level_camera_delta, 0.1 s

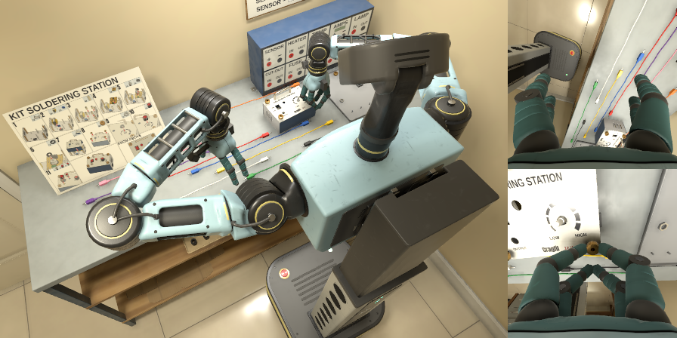R 171 874 839, 3 100 -8, 91 1 42, 12, tips 18 -13 130, 19 15 131, -19 6 131, -19 -5 132. L -123 748 506, -1 100 0, -72 0 69, 112, tips 19 66 131, 19 -66 131, -19 -66 131, -19 66 131. Base. Camera 963, -4 84 54, 100 5 0

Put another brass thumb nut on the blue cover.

R495500498500530500488t500508497i500488496m500486493r500514493 L500500500500500500500 B500500500
